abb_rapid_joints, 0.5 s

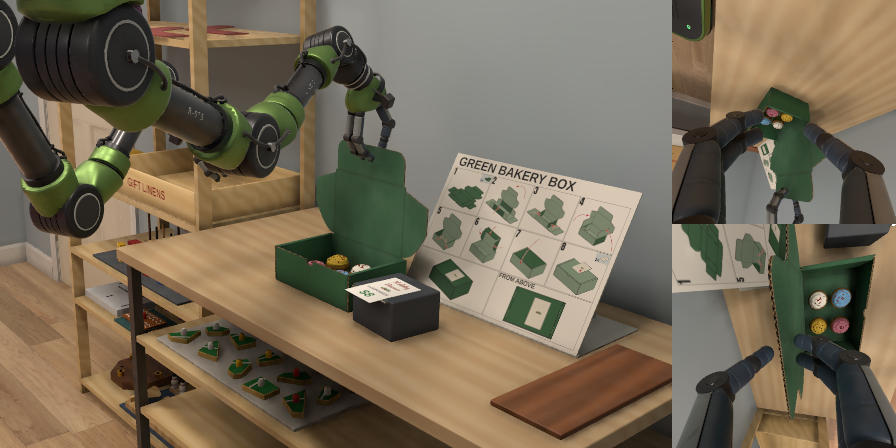R joints -25 59 59 -22 -69 -155, 799 62 279, 22 0 -98, -98 2 -22, 22, tips 0 -20 146, 12 19 147, -12 20 146. L joints 24 24 109 24 -88 -157, 622 331 214, 23 -49 -84, 90 43 0, 44, tips 0 31 146, 12 -30 146, -12 -30 147. Torso joints 581. Base. Camera -336 -1170 614, 62 73 -28, 77 -64 1
T_ROB_R: MoveAbsJ [-25.4,58.6,58.7,-22.1,-69.2,-154.8], vmax, fine, tool0;
T_ROB_R: g_MoveTo 22.4;
T_ROB_R: Set_thumb [0.0,-19.9,145.6];
T_ROB_R: Set_index [11.5,19.0,146.7];
T_ROB_R: Set_middle [-11.5,20.3,146.3];
T_ROB_L: MoveAbsJ [24.1,24.1,109.2,23.7,-87.9,-156.9], vmax, fine, tool0;
T_ROB_L: g_MoveTo 44.1;
T_ROB_L: Set_thumb [0.0,31.0,145.5];
T_ROB_L: Set_index [11.5,-30.1,146.2];
T_ROB_L: Set_middle [-11.5,-30.2,146.5];
Set_torso [581.1];
Set_base [0.0,0.0,0.0];

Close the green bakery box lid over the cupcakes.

T_ROB_R: MoveAbsJ [-25.9,55.5,63.8,-23.6,-68.5,-154.6], vmax, fine, tool0;
T_ROB_R: g_MoveTo 6.1;
T_ROB_R: Set_thumb [0.0,-10.5,145.6];
T_ROB_R: Set_index [11.5,9.9,146.7];
T_ROB_R: Set_middle [-11.5,13.0,146.4];
T_ROB_L: MoveAbsJ [20.3,26.0,104.9,23.5,-80.2,-158.0], vmax, fine, tool0;
T_ROB_L: g_MoveTo 44.0;
T_ROB_L: Set_thumb [0.0,30.7,145.9];
T_ROB_L: Set_index [11.5,-30.2,146.2];
T_ROB_L: Set_middle [-11.5,-30.3,146.4];
Set_base [-0.1,0.0,0.0];
